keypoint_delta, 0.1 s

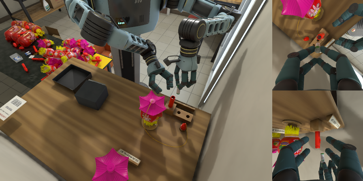R 128 567 469, 38 44 -82, 91 0 42, 42, tips 19 -30 131, 19 29 131, -19 29 131, -19 -29 131. L 192 485 421, 4 96 -26, -16 26 95, 8, tips 19 12 130, 19 -12 131, -19 -7 130, -19 4 130. Base. Camera 1465, -1 78 63, 100 1 0

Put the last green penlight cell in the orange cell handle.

R500500500496500497504501501t500500500i500500500m500500500r500501500 L499500503500498491498502506t500485493i500525486m500523487r500476485 B500500500
